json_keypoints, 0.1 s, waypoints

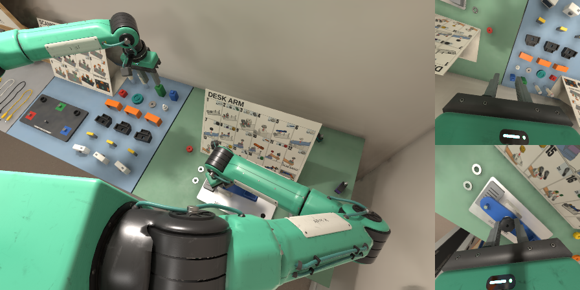R 332 -231 110, 0 1 -100, 54 -84 -1, 30. L 622 47 321, 0 0 -100, 19 98 0, 37. Base. Camera 89 -326 968, 41 15 -90, 11 -99 -11
{"right": {"points": [331.8, -232.1, 230.3, 318.1, -210.2, 110.4, 345.2, -252.6, 110.2]}, "left": {"points": [622.1, 47.0, 441.0, 627.2, 75.1, 321.0, 616.5, 19.6, 320.9]}, "base": [0.0, 0.0, 0.000]}

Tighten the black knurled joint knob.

{"right": {"points": [332.3, -231.7, 230.9, 320.3, -210.4, 111.0, 343.7, -251.6, 110.7]}, "left": {"points": [622.1, 47.7, 441.0, 627.2, 75.8, 321.1, 616.5, 20.3, 321.0]}, "base": [-0.1, 0.0, 0.001]}
